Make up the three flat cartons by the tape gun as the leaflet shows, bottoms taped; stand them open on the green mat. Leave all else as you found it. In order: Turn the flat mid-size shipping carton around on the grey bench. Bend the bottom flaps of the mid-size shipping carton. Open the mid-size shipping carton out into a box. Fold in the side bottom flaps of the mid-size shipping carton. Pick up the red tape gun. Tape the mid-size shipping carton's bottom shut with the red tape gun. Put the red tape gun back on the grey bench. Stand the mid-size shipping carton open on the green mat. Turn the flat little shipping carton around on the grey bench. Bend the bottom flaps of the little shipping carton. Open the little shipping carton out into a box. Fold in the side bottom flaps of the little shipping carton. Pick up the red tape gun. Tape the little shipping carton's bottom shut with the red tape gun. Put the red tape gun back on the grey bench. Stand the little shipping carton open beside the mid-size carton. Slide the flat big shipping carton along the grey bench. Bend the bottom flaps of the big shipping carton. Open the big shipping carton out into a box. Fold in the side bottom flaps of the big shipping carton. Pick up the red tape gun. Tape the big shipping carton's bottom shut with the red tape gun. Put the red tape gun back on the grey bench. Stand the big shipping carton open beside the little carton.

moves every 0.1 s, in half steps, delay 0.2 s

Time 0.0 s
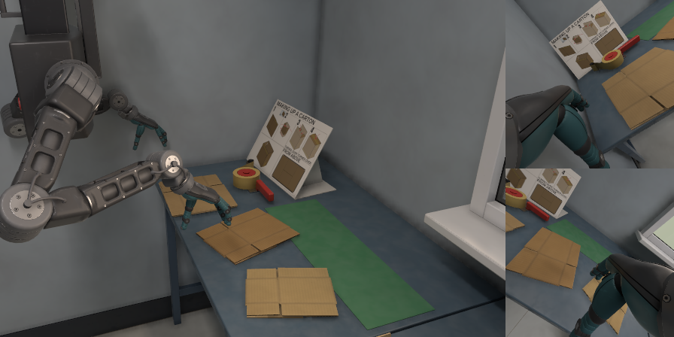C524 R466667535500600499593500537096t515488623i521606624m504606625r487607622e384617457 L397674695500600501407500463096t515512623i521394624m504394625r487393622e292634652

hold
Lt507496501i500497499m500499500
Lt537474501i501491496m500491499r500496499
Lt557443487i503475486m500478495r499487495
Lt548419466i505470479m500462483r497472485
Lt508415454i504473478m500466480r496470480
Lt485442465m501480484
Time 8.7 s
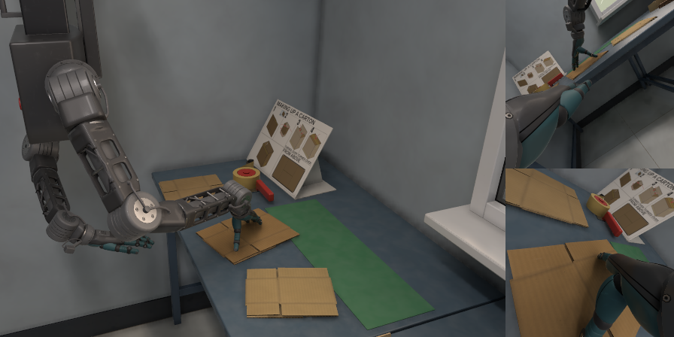C524 R490709579497600491536509593096t506474616i527643597m507657597r482645598e430639493 L397722564527596510410529468029t556396575i527357597m505347602r483355597e320650625

R475514494500542502500t504505502i500499500m491490511
R475514494498542502500t504505503i500498502m491489512
R477514495497542504500
R479514495497542504500
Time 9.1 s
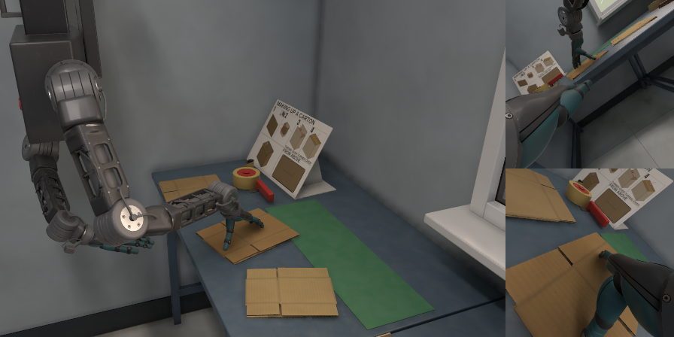C524 R486709578495600493560508579096t505475615i527644595m503657598r482645597e422642492 L397722563527596510410529468029t556396575i527357597m505347602r483355597e320650625

R478514497497542504500
R476514497497542504500
R476514497497542504500
R478514497497542504500
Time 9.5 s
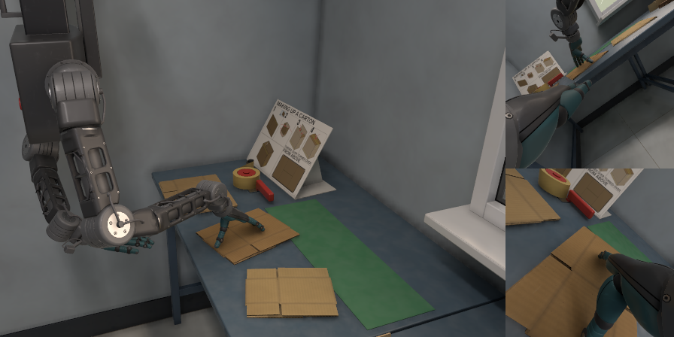C524 R483709579494600495580508560096t504475616i527644596m500656599r482645597e413647495 L397722563527596510410529468029t556396575i527357597m505347602r483355597e320650625

R478514499499542504500
R478514501499542506500
R482512499497532506500
R488512496497518504500
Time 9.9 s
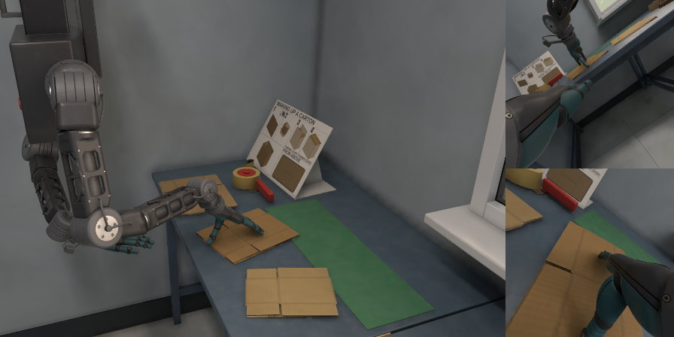C524 R480710579493600498593508536096t505475616i527644596m500656599r482645597e404651501 L397722563527596510410529468029t556396575i527357597m505347602r483355597e320650625

Rt504501501i500499501m508497503
Rt504500501m511497503
Rt504499501m511496504
R496504501499500504500t504499500m509491509r500499502
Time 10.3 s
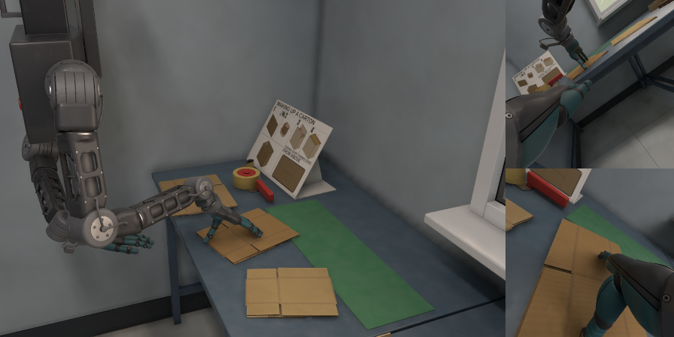C524 R479710579493600498596508526096t507475616i527643596m504657597r482645597e400653505 L397722563528596510410529468029t556396575i527357597m505347602r483355597e320650625

R499494504499496504500t504501500i500499502m505489512r500497505
R504484503499494504500t504503502m498490512r500497504
R504474503t504502502i500501500m490498503r500501499
R511468508499496504500m489501499r500504495 L506498503
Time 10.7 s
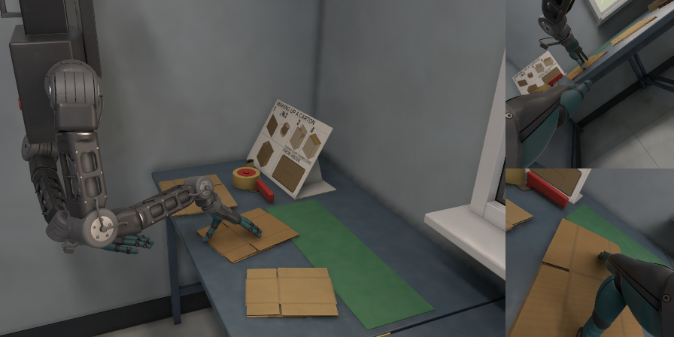C524 R479709579492600498596508527096t512475616i527643597m511653602r483644599e400653505 L397722563527596510410529468029t556396575i527357597m505347602r483355597e320650625

R516472514499496504500m491504496r500504495 L509496505
R513484510i500501499m500502498r499504495
Ri500501498m504500499r499503495
hold
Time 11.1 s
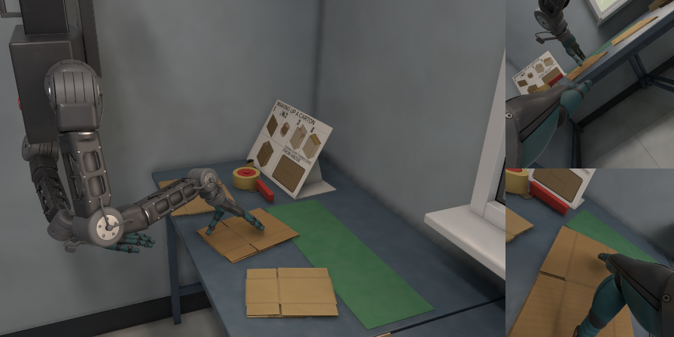C524 R481703581490599497595510529096t515477619i527644597m499654602r483644599e404652505 L398721564527596510410529468029t556396575i527357597m505347602r483355597e320650626

Ri500502497
Rm501501500r500503496 L502500500
R504498503
R509492507500498500500 L506498503
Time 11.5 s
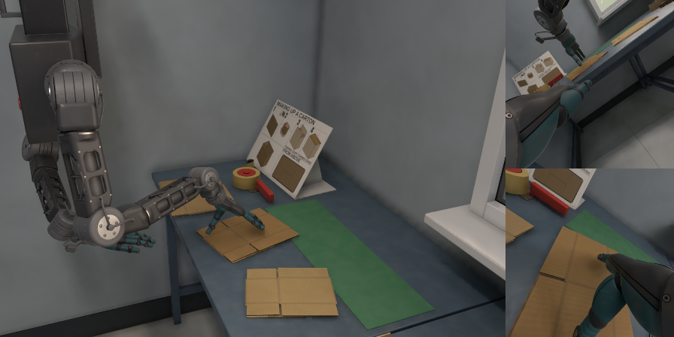C524 R481703581490599497595510529096t516477619i527643597m504653602r482645597e404652506 L398721564527596510410529468029t556396575i527357597m505347602r483355597e320650626

R519482519500494500500r500501498 L517494509500498500500
R537476538500484500500 L532488519500496500500
R553474552500476498500 L547480527500494500500
R565474564502476498500r500503496 L558476533500494500500
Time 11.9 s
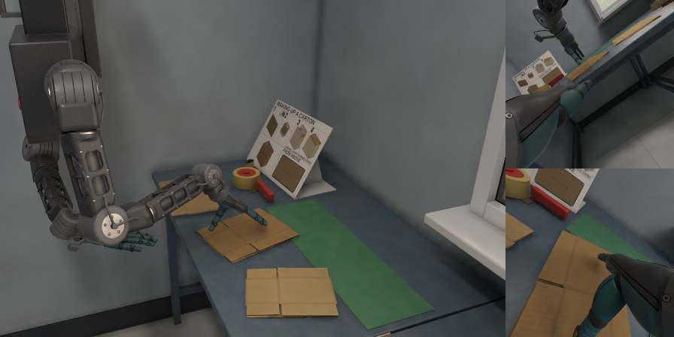C524 R484701584490599497594510533096t516476618i527644596m504654602r482646596e406652507 L400720565527596510410529468029t556396575i527357597m505347602r483355597e320650626

R569476571502480500500 L564472535500494500500
R570478573502484500500 L565472538500494500500
R572480573502484500500r500501498 L563472537500494498500
R573480571502482500500e578462560 L560474535500494498500
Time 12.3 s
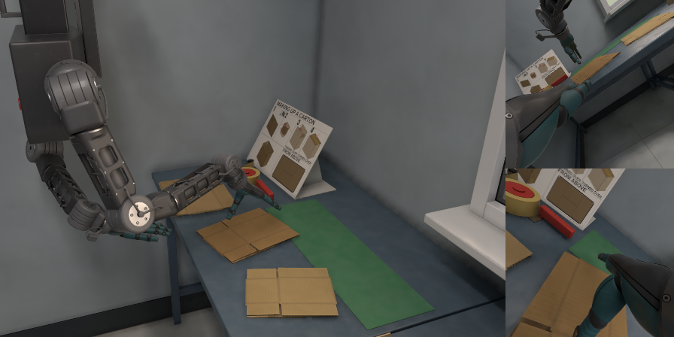C524 R498696597491599496587510548096t516476618i527644596m504654602r482647595e421650517 L413715572527596511411529464029t556396575i527357597m505347602r483355597e323651627

R573478569500478498500e588448551 L556476532500494500500
R575478567499474496500r499503496e592434548 L551478528500494500500
R565482556499476496500e572440547 L539484522
R534490529500486498500e534466527 L521492511
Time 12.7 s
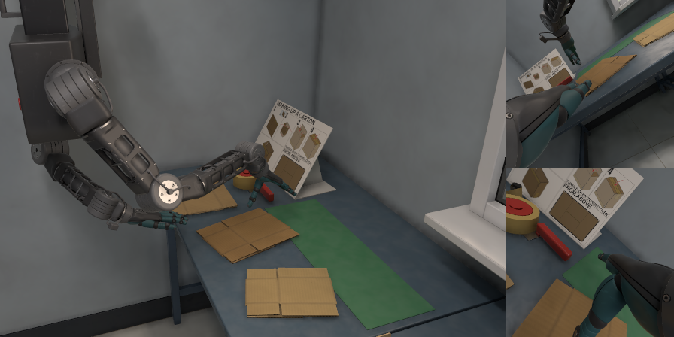C524 R513692613492600495579510560096t516476618i527644596m504654602r483645598e438642530 L425709580527596512413529460029t556396575i527357597m505347602r483355597e327652628

Rr500501499
R496504497
L498500500
hold
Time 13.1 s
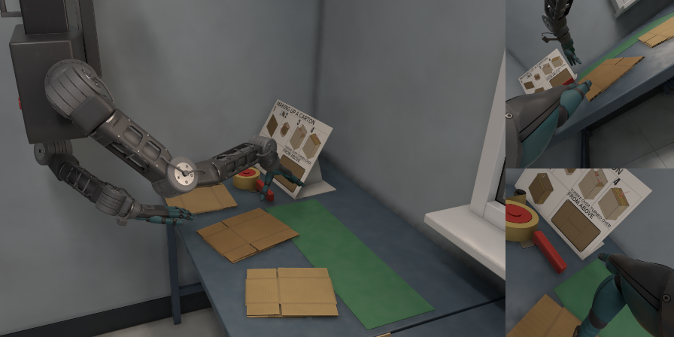C524 R519690619493600494573509567096t516476618i527644596m504654602r482648595e447634537 L429708582526596513414529459029t556396575i527357597m505347602r483355597e329653627

hold
hold
R498502500
hold
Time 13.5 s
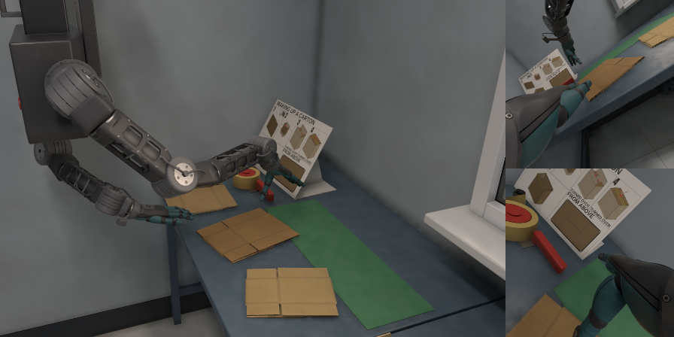C524 R520690619493600494573509567096t516476618i527644596m504654602r482648594e447634537 L429708582527596513414530459029t556396575i527357597m505347602r483355597e329653628

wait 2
B497500499
B487500494
B472500486
B457500479
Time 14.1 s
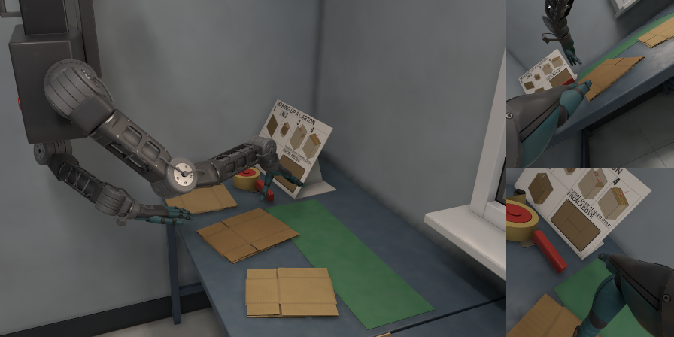C524 R519690618493600494574509567096t516476618i527644596m504654602r482648594e447634536 L429708582527595513414530459029t556396575i527357597m505347602r483355597e329653627

R491506495 B448499474
B446498474
B451498476
B462498481
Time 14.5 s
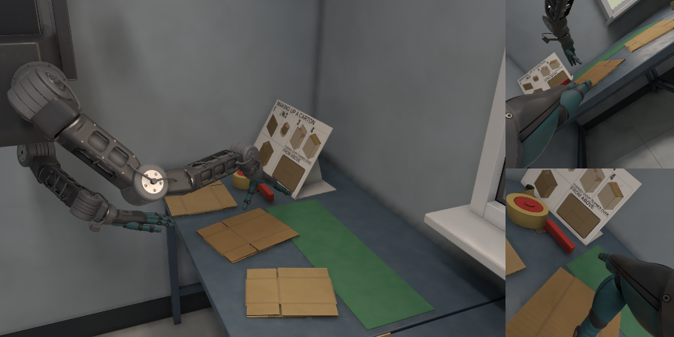C524 R503690601493600495578509562096t516476618i527645596m504654602r482648594e429634526 L411708570527596511411529465029t556396575i527357597m505347602r483355597e317653623

B478498489
hold
hold
hold
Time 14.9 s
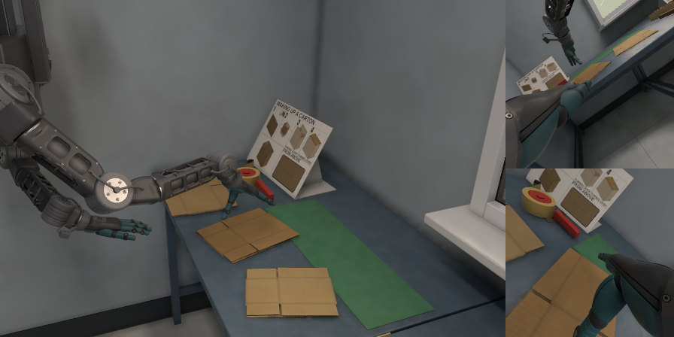C524 R491691588492600495581509558096t516476618i527645596m504654602r482648594e410634515 L397708561528596510410529469029t556396575i527357597m505347602r483355597e304653619

hold
hold
hold
hold
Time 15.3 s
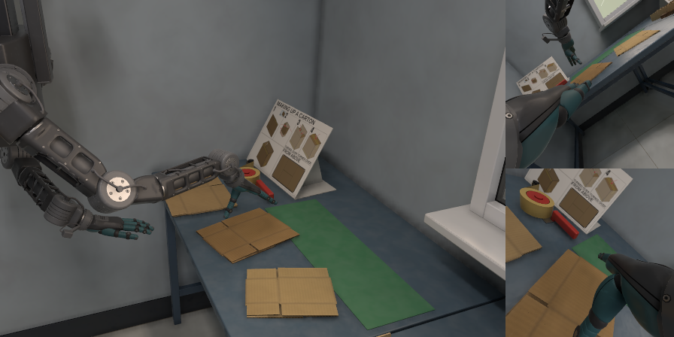C524 R492690589493600495581509559096t516476618i527645596m504654602r482648594e411634515 L398708562528596510410529469029t556396575i527357597m505347602r483355597e304653619

R500504500 L500504500
R500516500e500516500 L500516500e500516500
R500534500e500534500 L500532500e500534500
R500544500e500544500 L500544500e500544500
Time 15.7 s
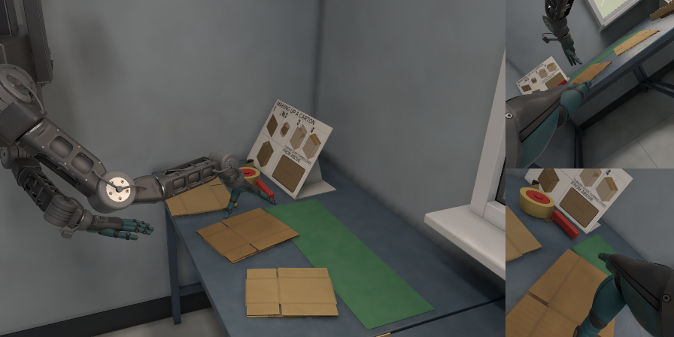C524 R492691589493600495581509559096t516476618i527645596m504654602r482648594e411634515 L398709562528596510410529469029t556396575i527357597m505347602r483355597e304653619

R500542500e500544500 L498542500e500542500
R500532500e500538498 L500534500e498538500
R500518500e500522498 L500518500e498522500
hold
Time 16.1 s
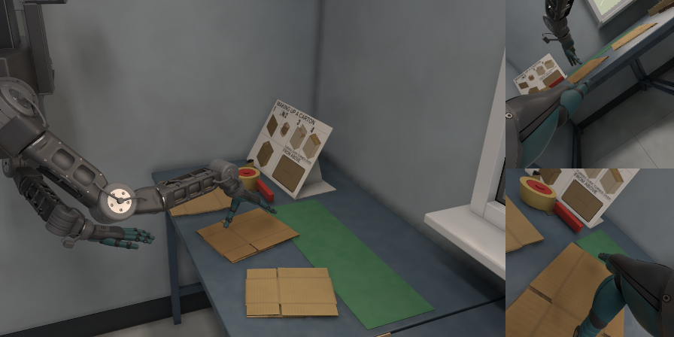C524 R492700589493600495581509559096t516476618i527645595m504654602r482648594e411642515 L398717562528596510410530469029t556396575i527357597m505347602r483355597e304661619

hold
hold
hold
R519514479500502500500 L493512516
R535528457500504500500 L489520532
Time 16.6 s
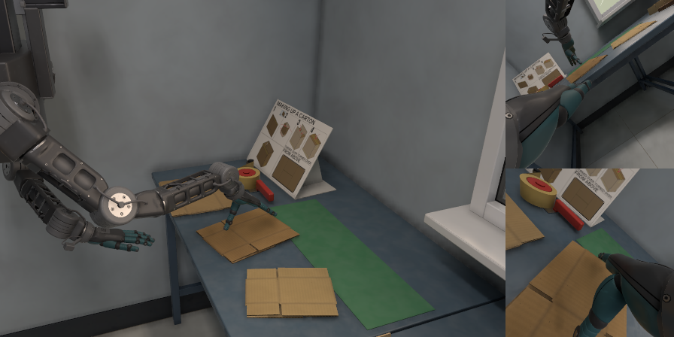C524 R492701589493600495581509559096t516476618i527645595m504654602r482648594e411645515 L398719562528596510410530469029t556396575i527357597m505347602r483355597e304663619

R533534459 L489520532
R521532475500502500500 L491512520
R506528486 L496506508
R494526492498502502500
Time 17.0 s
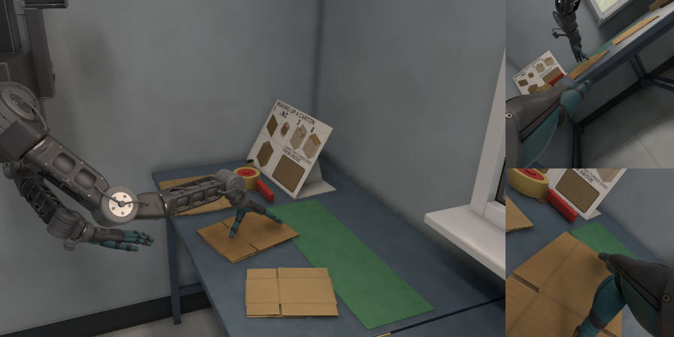C524 R497706582492600495581509557096t516476618i527645595m504654602r482648594e412644515 L397721567528596510410529469029t556396575i527357597m505347602r483355597e302663623

R474520493498506502500m500500499
R454518489498512502500m500502497
R434518484500514502500t503500499 L496502500
R427518482500516502500t506502500m500497503
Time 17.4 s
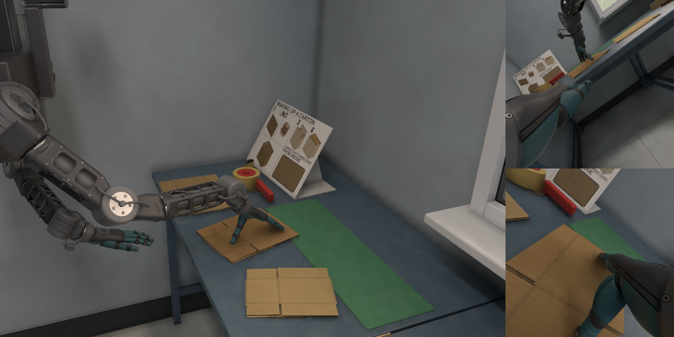C524 R497709581492600495583510555096t514476618i527645595m504656599r482648594e411645514 L397722568528595510410530469029t556396575i527357597m505347602r483355597e302663623

R427514482500516500500t504505502m500494507
R426512484500516500500t504504503m500490513
R427514482500516502500t504501501m501490511 L496500500
R425516482500516502500
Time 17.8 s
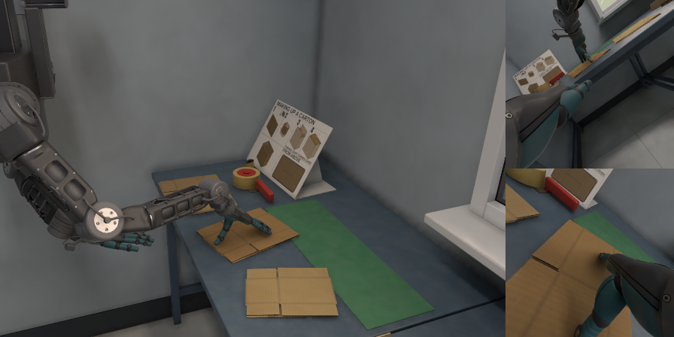C524 R485710578491600496588510546096t516475617i527645595m504657596r482648594e402652506 L396722568528596510410530469029t556396575i527357597m505347602r483355597e302663623

R427512482498516504500t498499499m500497504
R427512480498516506500t496499500m499491510
R429510478498508506500m499489512
R431508476t503498499m498490512
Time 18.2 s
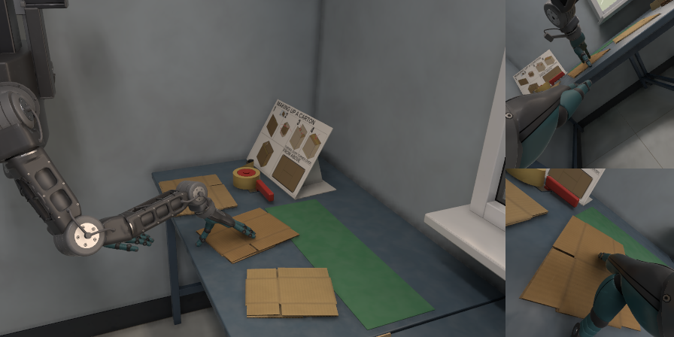C524 R471710574493600497593508536096t519476618i527645595m505658596r482648594e391658500 L396722568528596510410529469029t556396575i527357597m505347602r483355597e302663624

R431512472498498506500t501499499m499489512
R435510474t499501500
R455510483m501489512e483498473
Rt499501501
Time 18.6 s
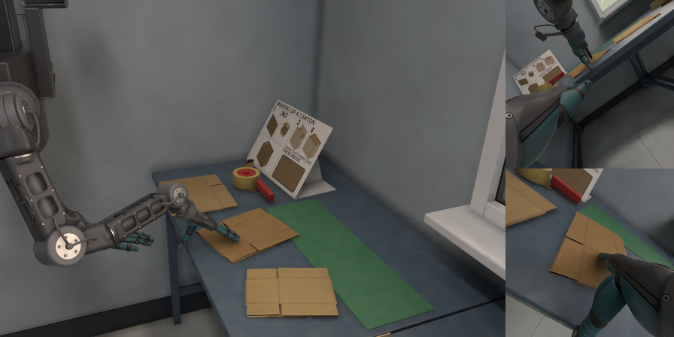C524 R459710570493600498594507533096t518474617i527645595m503657598r482648594e382660492 L396722568528596510410529469029t556396575i527357597m505347602r483355597e302663624

Rm502489512
Rm502489511
Rm503489511
Rm503490511
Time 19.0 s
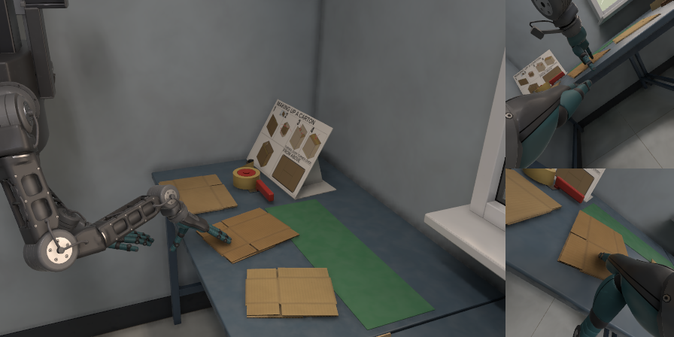C524 R454710568493600498594507533096t516476618i527645595m504656599r482648594e379660488 L396722568528596510410530469029t556396575i527357597m505347602r483355597e302663624

R486510496m502492509
R476510489m501493509
R469512483m500492510
R467510481m499490512
R469510481m497491510
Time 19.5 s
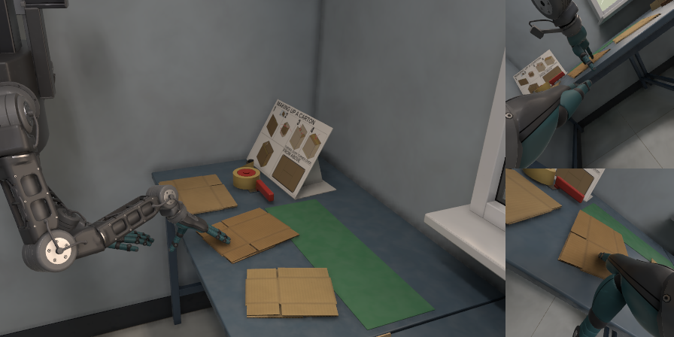C524 R453710567493600498594507533096t516476618i527645595m506656598r482648594e378660487 L396722568528596510410530469029t556396575i527357597m505347602r483355597e302663624

R469510481m495495506
R469512479m494500500
R469512477m495504494
R475510483m497504494
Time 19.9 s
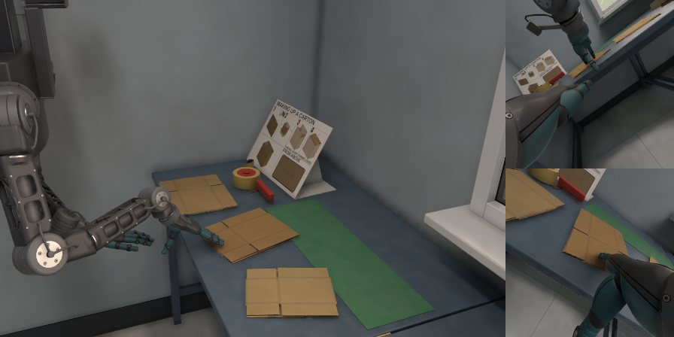C524 R448710564493600498594507534096t516476618i527645595m505655600r482648594e374659483 L396722568528596510410530469029t556396575i527357597m505347602r483355597e302663624

R486504492m500503494
Ri501503496m503502497
Ri501504495m507500501
Ri501503495m509498504
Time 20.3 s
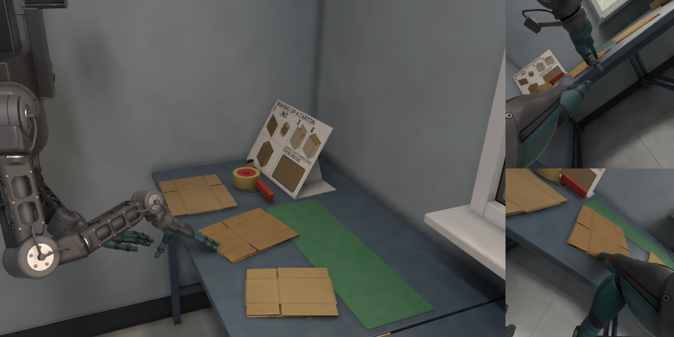C524 R443711561492600497594509533096t516476618i527646594m501661592r482648594e372659480 L396722568528596510410529469029t556396575i527357597m505347602r483355597e302663624

R500494500i500500499m508493510
R500480500i500499502m504490513
R508472492m498490513 L498500500
R523468483498504500500i500500501m491495506 L496500498
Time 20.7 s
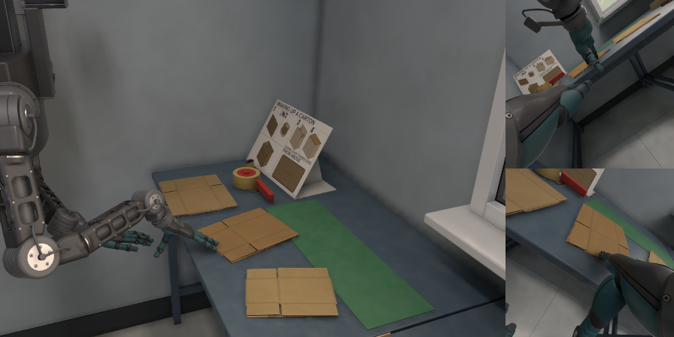C524 R443711561491600497594510533096t516476618i528648592m509660593r482648594e372659480 L396722568528596510410530469029t556396575i527357597m505347602r483355597e302663624

R543470469496510498500i499498502m489505494 L494500494
R561470458492514494500m496505495 L492500494
R576474448490518494500i500501499m501505495 L488500492500502500500
R586476443492518494500i501504496m503502498 L486502492
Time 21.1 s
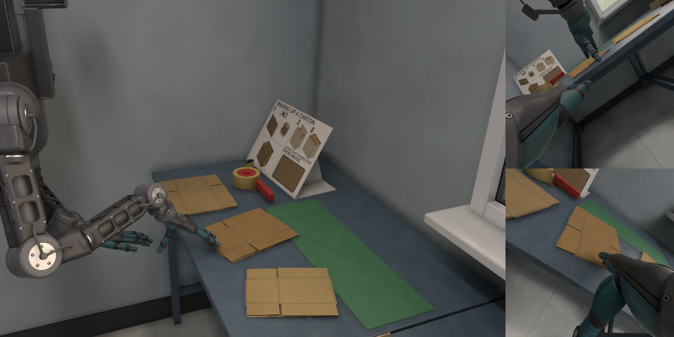C524 R448704557491600496595510530096t516476618i527645595m502650606r482648594e374658479 L395722567528596510410530469029t556396575i527357597m505347602r483355597e302663623

R592478441496518494500 L486502492500502500500
R594480439498516496500i500501499m501501498 L486500490
R596482443500514498500m501500500 L486500490500502500500
R598486445502512500500m501498502 L488500492
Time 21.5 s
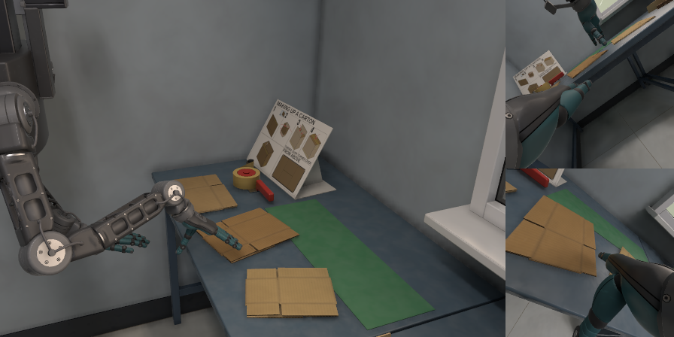C524 R465699545495600492598507517096t516476618i527646594m504655601r482648594e381655479 L393722566528596509409530470029t556396575i527357597m505347602r483355597e300663623

R600490447506510502500 L488500492500502500500
R602492447506510502500 L486500492
R604496447506510500500 L486500490500502500500
R602500449506510500500 L486500492
